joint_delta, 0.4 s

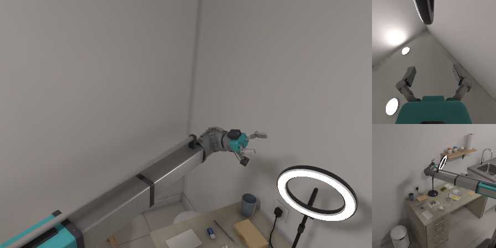R joints 65 191 218 -113 -96 -74, 254 -864 1426, -87 -29 39, 42 -86 29, 70. Torso joints 849. Camera -257 -320 1860, 77 -42 -48, -44 -89 7

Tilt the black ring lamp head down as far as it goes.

T452
